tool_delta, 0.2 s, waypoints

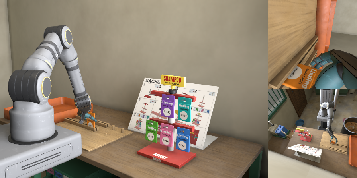R -223 414 1305, 47 67 57, -77 0 64, 68, tips 13 -1 104, 18 80 105, 3 80 105. Base. Camera 481, 0 19 98, 100 -1 0

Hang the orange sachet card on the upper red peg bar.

R500500502500500500498t500503500i500498500m500498500 B500500500
